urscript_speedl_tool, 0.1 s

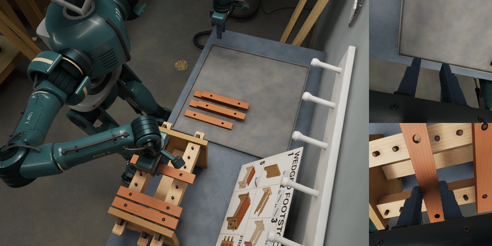R -130 800 335, 0 100 0, -36 0 -93, 27. L 92 866 948, 0 100 1, -39 1 -92, 30. Base. Camera 1863, -6 86 51, 100 7 0

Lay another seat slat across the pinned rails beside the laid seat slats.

speedl(in_tool([-0.019, 0.146, 0.063, 0.00, 0.00, 0.00]), a=5) # right
rq_move(255) # right
speedl(in_tool([0.000, 0.000, 0.000, 0.00, 0.00, 0.00]), a=5) # left
rq_move(186) # left
set_base([0.000, 0.000, 0.00])
